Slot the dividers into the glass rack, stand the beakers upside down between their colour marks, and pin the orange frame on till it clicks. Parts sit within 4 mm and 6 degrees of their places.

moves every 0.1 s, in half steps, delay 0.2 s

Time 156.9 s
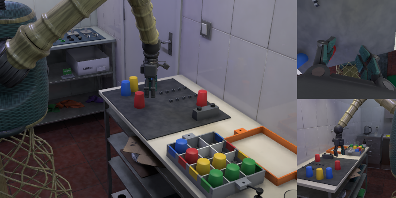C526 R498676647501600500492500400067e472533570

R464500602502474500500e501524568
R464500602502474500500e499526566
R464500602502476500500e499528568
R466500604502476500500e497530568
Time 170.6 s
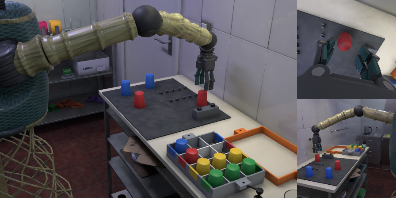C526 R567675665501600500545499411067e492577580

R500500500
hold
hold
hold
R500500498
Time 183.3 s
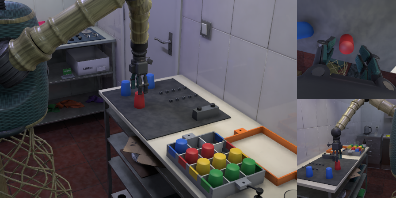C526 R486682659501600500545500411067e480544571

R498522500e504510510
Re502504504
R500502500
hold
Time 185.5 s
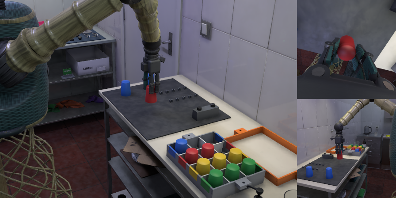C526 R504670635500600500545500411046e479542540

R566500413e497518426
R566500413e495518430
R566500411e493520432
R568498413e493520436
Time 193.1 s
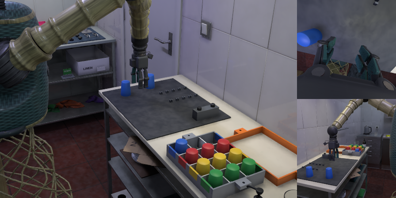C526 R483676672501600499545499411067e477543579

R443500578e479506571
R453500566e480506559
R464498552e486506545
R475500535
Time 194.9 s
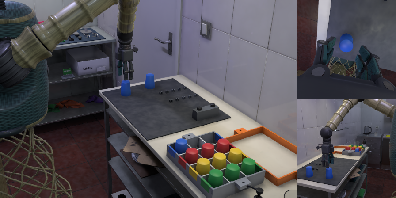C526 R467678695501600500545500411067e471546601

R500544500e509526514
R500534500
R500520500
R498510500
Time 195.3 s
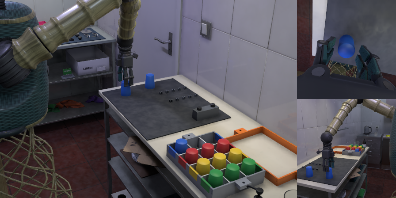C526 R467686695500600500545500411067e472551604

hold
hold
R500500500500500500476
hold
hold
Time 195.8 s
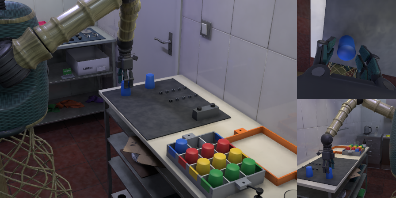C526 R467688695501600500545500411067e472551605

R500498500
R500498500
R500486500
R500468498
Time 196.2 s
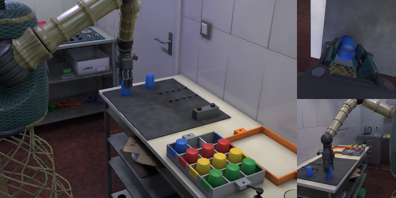C526 R467687695501600500545500411045e472551605

R504450492e499474470
R511438480e502468456
R526442457e505466438
R537456436e511470425
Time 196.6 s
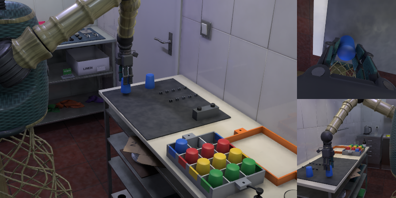C526 R468677693501600500545500411045e472545599

R547474418e516478415
R552488410e518484413
R552496408e518492413
R552498408e516494413
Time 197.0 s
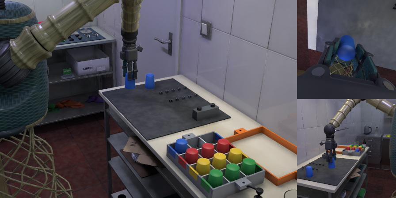C526 R476671678501600500545500411045e475540581

R552500408e512496413
R554500406e510498413
R552500408e508500414
R552500408e504502414
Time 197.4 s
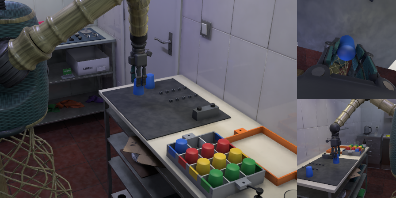C526 R488671658500600500545500411045e478539561

R552498408e502504414
R552498408e498506414
R552500406e496508414
R552500408e494510416
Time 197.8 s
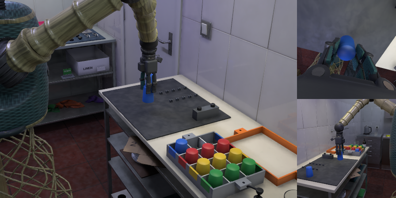C526 R501671634500600500545500411045e479541542

R554498408e493510418
R554500408e491514420
R552500408e489514422
R552498408e485516425
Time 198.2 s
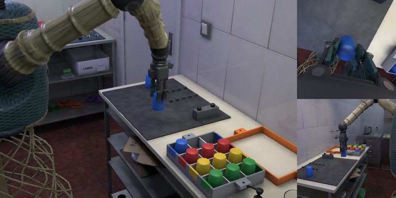C526 R511671616500600500545500411045e477544523

R552498408e483516427
R552498408e483518431
R552498408e483520435
R554500408e483522437
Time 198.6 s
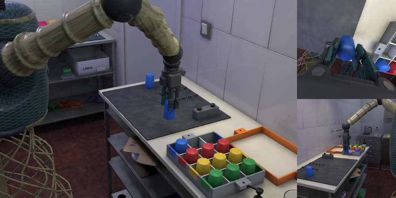C526 R523671595500600500545500411045e474548506

R552500408e481522439
R552500410e482520447
R548500416e484520455
R543498426e486520461
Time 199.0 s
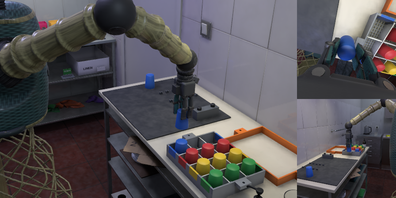C526 R536671571500600500545500411045e470553492

R535502438
R526506453
R515510473
R507512488
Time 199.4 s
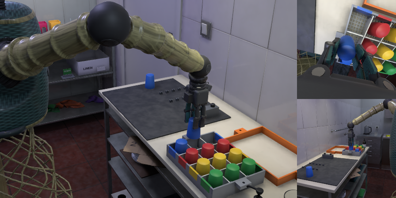C526 R544671558500600500545500411045e467557485

R502508498
hold
hold
hold
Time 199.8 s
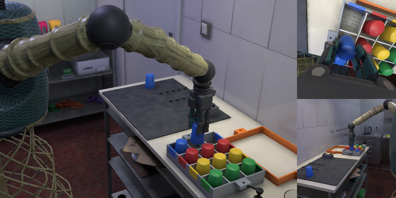C526 R545674555500600500545500411045e468558485

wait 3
R498498502
hold
R500498502
hold
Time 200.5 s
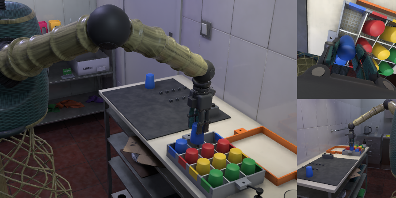C526 R545674556500600500545500411045e468558485

R500502502
R498516502
R498532500
R498546500e514524503
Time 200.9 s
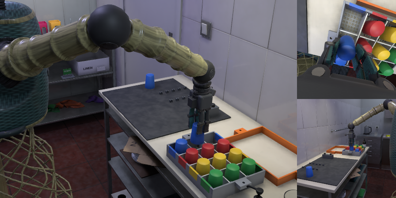C526 R545676556500600500545500411045e468558485

R500554500
R500546500
R498528502
R498514502
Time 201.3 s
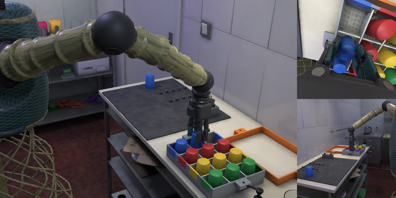C526 R545686555500600500545500411045e472563487

R498506502
hold
R500502500500500500511
hold
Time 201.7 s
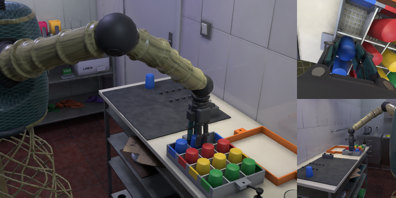C526 R545688556500600500545500411045e473564488

hold
hold
hold
hold
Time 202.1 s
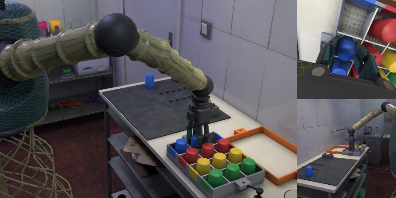C526 R545688556500600500545500411057e473564488

R498474502
R498452504e486482489
R495448516e488482495
R489458532
R484470559
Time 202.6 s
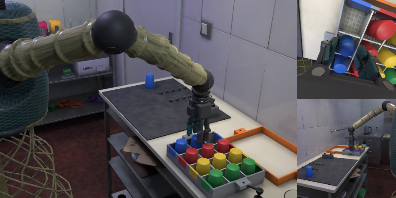C526 R544680558500600500545500411057e470561487

R477480583e518476547
R472490599e525482559
R468496605500500500510e527482569
R468498607e527484573
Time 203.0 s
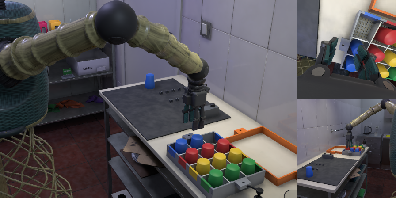C526 R540676574500600500545500411057e474556496

R471498609e525486575
R469500609e523488579
R469500607e521490579
R471498607e519492581
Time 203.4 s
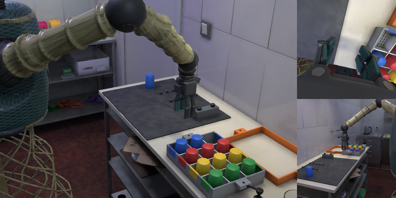C526 R533676600500600499545499411067e479552514

R471500607e517494581
R469500607e516498583
R471500607e514498583
R471500607e512500586
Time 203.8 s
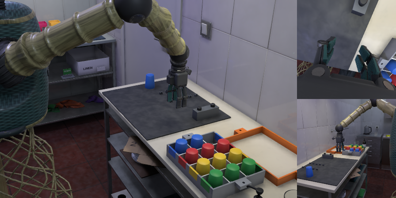C526 R527676621500600499545499411067e483551533

R469500607e508502586
R469500607e504504586
R471498607e502506586
R471500607e500510586
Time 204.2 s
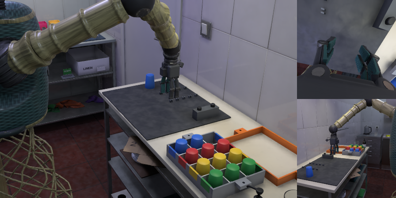C526 R520676648500600499545499411067e485551553

R469500607e498512586
R468500605e494512586
R471498607e492514586
R471500607e490520587
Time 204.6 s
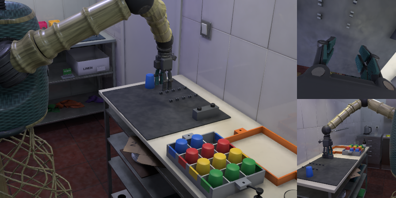C526 R513676672500600499545499411067e485554573

R471500607e486520587
R470502605e484524585
R468500605e482526585
R470500603e479528579
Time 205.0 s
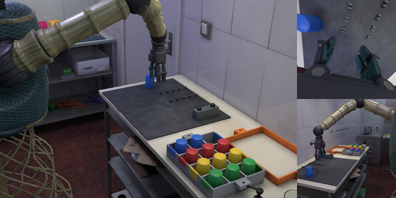C526 R507676696500600499545499411067e482559593

R474500595
R477500579
R483498563
R488500541
